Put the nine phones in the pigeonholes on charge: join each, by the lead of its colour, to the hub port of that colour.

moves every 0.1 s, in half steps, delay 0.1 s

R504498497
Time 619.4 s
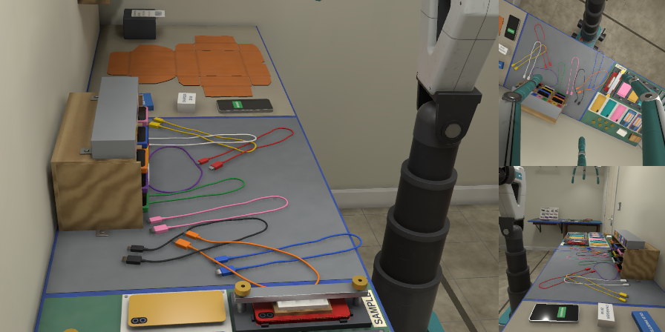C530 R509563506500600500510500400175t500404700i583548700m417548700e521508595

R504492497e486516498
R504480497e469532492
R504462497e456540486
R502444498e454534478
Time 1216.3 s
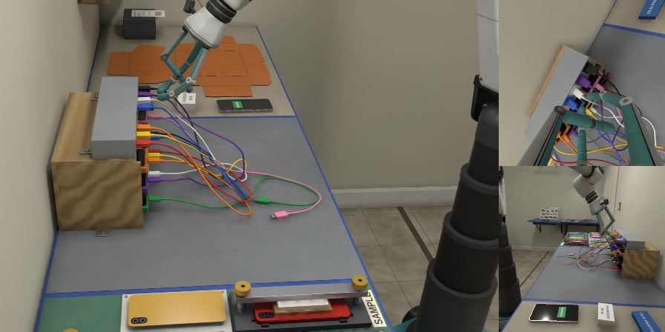C530 R461633558442581492580559511046t500553654i516509700m485509700e536556646

R619480472500496500500e510492513
R627494459502494498500e497498496
R632508448502492498500e487498484
R633514442502490498500e477500467
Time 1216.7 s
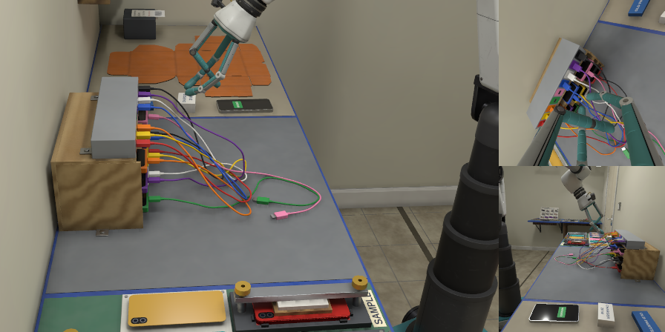C530 R476630555442581490580559512046t500553654i516509700m485509700e536555647

R632522438500490498500e472498458
R630528436500490498500
R626540437500490500500
R622552436500490500500
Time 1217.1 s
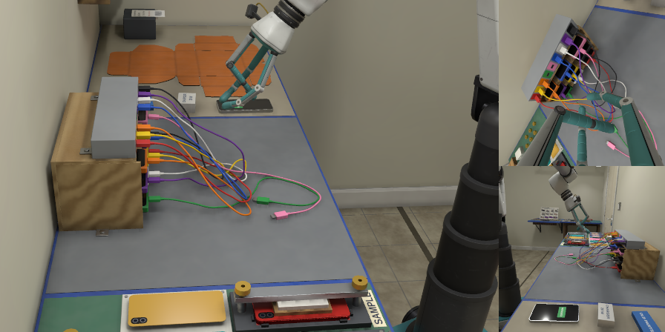C530 R495633546443581488579559516046t500553654i516509700m485509700e532554640

R616564437502490500500
R612574437502488498500
R608578438500488498500e456540391
R604582440500488498500
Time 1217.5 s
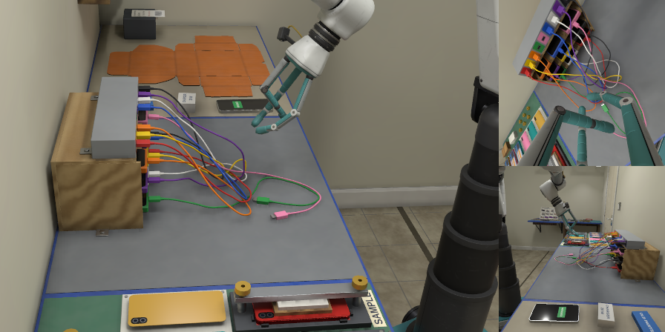C530 R514644535444581485578558522046t500553654i516509700m485509700e521559621

R597584447500490498500
R586588455500490498500
R570584468
R551578478500494500500e497562450
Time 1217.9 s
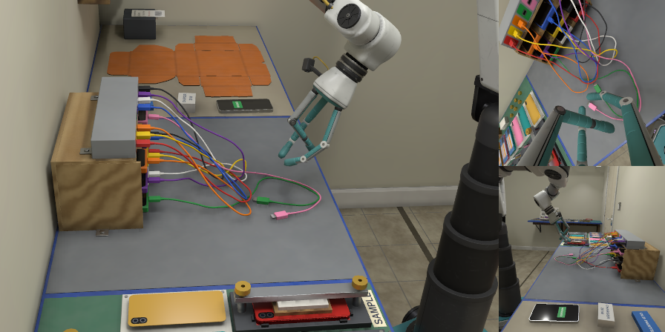C530 R528657526445582482578558526046t500553654i516509700m485509700e517568604

R537566489e499546466
R525554492500496500500
R518540495
R514530498
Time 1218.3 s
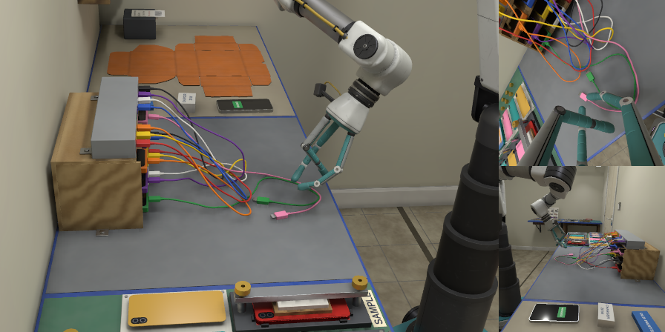C530 R533666524446582481577558527046t500553654i516509700m485509700e517574599

R510518499
hold
R504504499
hold
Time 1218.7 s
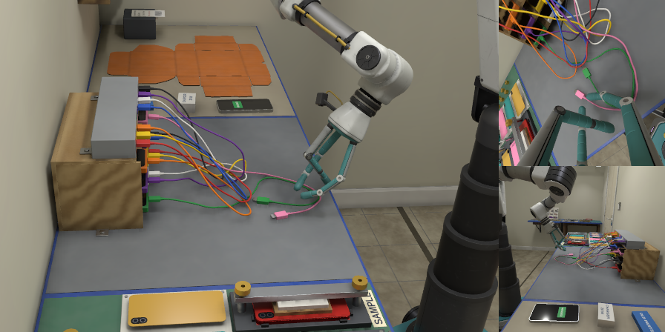C530 R535670524446582480577557528046t500553654i516509700m485509700e517577598

hold
hold
R493504493500498500500
R482512485
R468524476500494500500
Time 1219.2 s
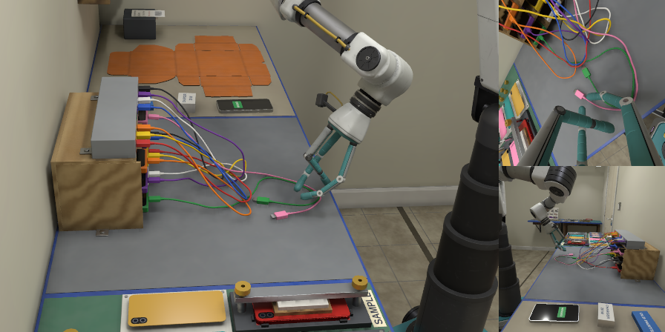C530 R534671524446582480577557528046t500553654i516509700m485509700e517577598

R461532471500494500500
R464536475500494500500e501502508
R473538480e502508502
R484534488500496500500e502506500
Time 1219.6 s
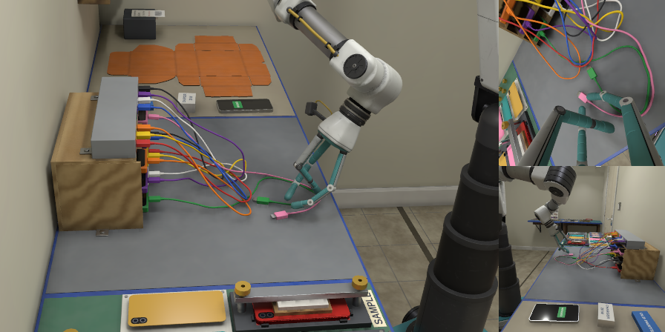C530 R529675520447582479576557530046t500553654i516509700m485509700e518578599

R493532493
R499526496
R502520500
R504514499
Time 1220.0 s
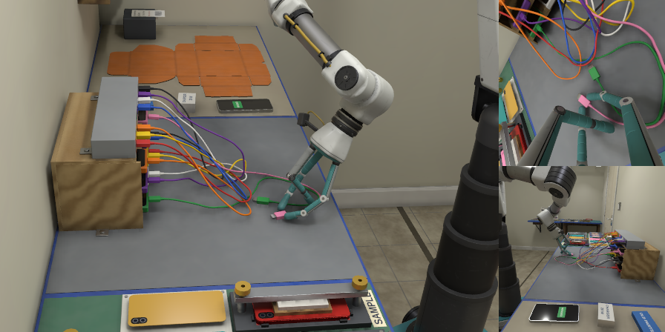C530 R527680519447582478576557531046t500553654i516509700m485509700e518579598

R502510500
Ri499503500m499503500
Ri498506501m498506501
Ri498509502m498509502
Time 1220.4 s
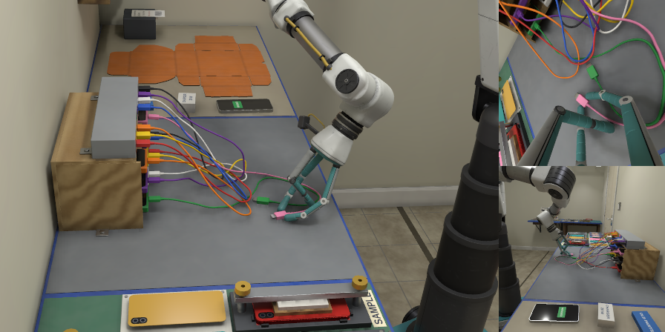C530 R527682519447582478576557531044t500553654i516506698m485506698e518580598

R500506498i498512502m498511503
Ri498514503m498513504
hold
R502510498500500500500i487494499m512493499
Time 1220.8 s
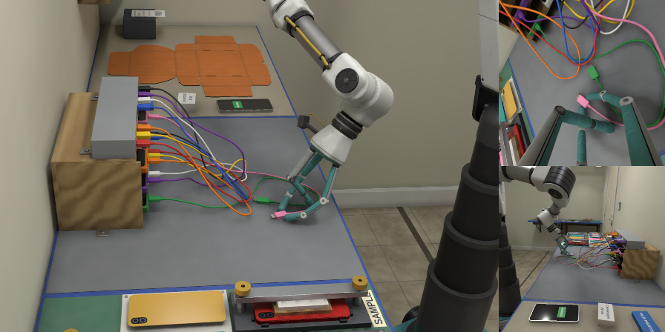C530 R527681519447582478576558531045t500553654i516508700m485509699e518580598

Ri478488491m522487491
Ri480490491m521489491
Ri483498494m518498493
Rm518501494
